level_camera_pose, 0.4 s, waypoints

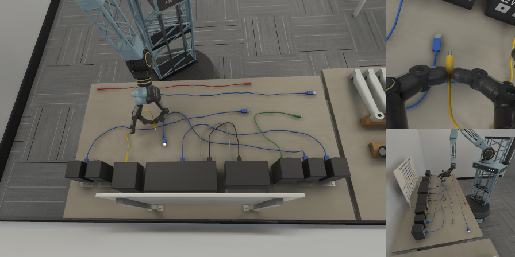R -243 897 400, 7 76 -65, -97 -11 -23, 4, tips 0 -16 159, 30 95 176, 0 11 161, -30 95 176. Base. Camera 976, -7 92 38, 100 7 0
R439724350507576435403489477004t500500500i500500500m500500500r500500500 B500500500

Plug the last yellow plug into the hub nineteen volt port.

R443725320480575437402488516000t500516490m500475483
